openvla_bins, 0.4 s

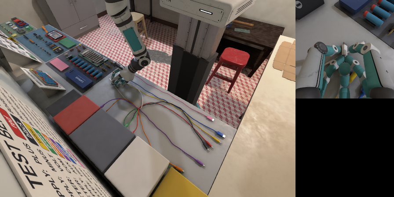R -200 -100 888, -70 48 52, 51 -17 84, 23, tips 0 -29 146, 28 -9 147, 5 6 146, 12 -17 93, -8 -3 146. Base. Camera 669, -3 -60 -80

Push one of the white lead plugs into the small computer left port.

128 128 128 128 128 128 40 128 128 128 128 128 128 131 133 129 128 128 128 125 127 129 128 128 128
